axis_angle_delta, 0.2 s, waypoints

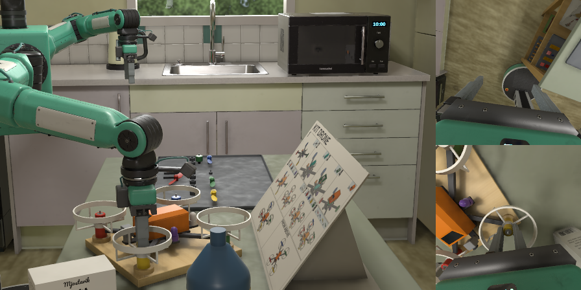R 298 -875 868, 0 -1 -100, -3 -100 1, 21. L 416 278 1023, 0 0 -100, 0 -100 0, 110. Base. Camera 158 -2013 1341, 24 94 -24, 97 -25 -1

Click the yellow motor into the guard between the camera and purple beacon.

right position: -0.1 0.1 -0.4; rotation: 0.80 0.56 0.21 0.4; gripper: 0.8
left position: 0.1 -0.1 0.1; rotation: 0.91 0.42 0.00 0.1
base: 0.0 0.0 0.0
